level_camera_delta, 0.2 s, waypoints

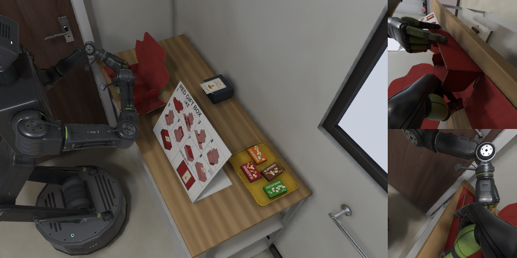R -342 1133 1086, 1 100 0, -52 1 85, 67, tips 15 -9 124, 16 102 125, 6 44 74, -10 41 66, -21 39 59. L -331 1145 1278, 59 68 45, -61 0 80, 0, tips 15 -43 124, 16 -54 125, 7 -45 63, -10 -43 56, -22 -42 51. Base. Camera 1188, 2 79 61, 100 -3 0

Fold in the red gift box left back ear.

R509499506500500500499t500500500i499500500m500500499r500500499l500500500 L500506500499500501500t506475488i506527486m500500501r500500500l500500500 B500500500
